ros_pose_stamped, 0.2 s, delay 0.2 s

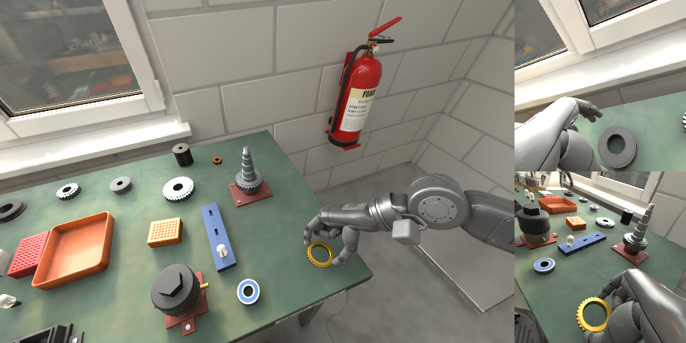R 409 -69 41, -35 23 -91, 54 84 0, 33, tips 15 13 124, 16 80 125, 6 44 66, -10 40 59, -21 40 53. L 396 796 60, 19 -17 -97, -67 -74 0, 89, tips 15 5 124, 24 -98 126, 6 -99 126, -10 -40 66, -21 -39 60. Base. Head 10 32. Camera 195 17 479, 69 15 -71, 17 -98 -4
right_pose: {position: {x: 0.4091, y: -0.0686, z: 0.0413}, orientation: {x: -0.273, y: -0.938, z: -0.061, w: 0.205}}
right_gripper: {position: 0.0334}
right_thumb: {thumb_x: 0.0149, thumb_y: 0.0132, thumb_z: 0.1244}
right_index: {index_x: 0.0156, index_y: 0.0795, index_z: 0.1254}
right_middle: {middle_x: 0.0063, middle_y: 0.0436, middle_z: 0.0656}
right_ring: {ring_x: -0.0095, ring_y: 0.0401, ring_z: 0.0585}
right_little: {little_x: -0.0214, little_y: 0.0403, little_z: 0.0533}
left_pose: {position: {x: 0.3955, y: 0.7963, z: 0.0600}, orientation: {x: 0.925, y: -0.356, z: 0.120, w: 0.045}}
left_gripper: {position: 0.0886}
left_thumb: {thumb_x: 0.0150, thumb_y: 0.0050, thumb_z: 0.1243}
left_index: {index_x: 0.0236, index_y: -0.0985, index_z: 0.1256}
left_middle: {middle_x: 0.0064, middle_y: -0.0987, middle_z: 0.1257}
left_ring: {ring_x: -0.0101, ring_y: -0.0402, ring_z: 0.0658}
left_little: {little_x: -0.0210, little_y: -0.0391, little_z: 0.0598}
base: {forward: 0.0000, left: 0.0000, turn_left: 0.000}
head: {pan: 0.175, tilt: 0.558}

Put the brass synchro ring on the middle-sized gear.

right_pose: {position: {x: 0.4597, y: -0.0149, z: 0.1096}, orientation: {x: -0.272, y: -0.938, z: -0.061, w: 0.205}}
right_gripper: {position: 0.0188}
right_thumb: {thumb_x: 0.0163, thumb_y: 0.0342, thumb_z: 0.1211}
right_index: {index_x: 0.0174, index_y: 0.0587, index_z: 0.1218}
right_middle: {middle_x: 0.0063, middle_y: 0.0441, middle_z: 0.0629}
right_ring: {ring_x: -0.0101, ring_y: 0.0411, ring_z: 0.0571}
right_little: {little_x: -0.0214, little_y: 0.0414, little_z: 0.0512}
left_pose: {position: {x: 0.3959, y: 0.7968, z: 0.0592}, orientation: {x: 0.925, y: -0.356, z: 0.120, w: 0.045}}
left_gripper: {position: 0.0885}
left_thumb: {thumb_x: 0.0153, thumb_y: 0.0049, thumb_z: 0.1244}
left_index: {index_x: 0.0236, index_y: -0.0986, index_z: 0.1256}
left_middle: {middle_x: 0.0064, middle_y: -0.0989, middle_z: 0.1257}
left_ring: {ring_x: -0.0102, ring_y: -0.0401, ring_z: 0.0651}
left_little: {little_x: -0.0216, little_y: -0.0391, little_z: 0.0594}
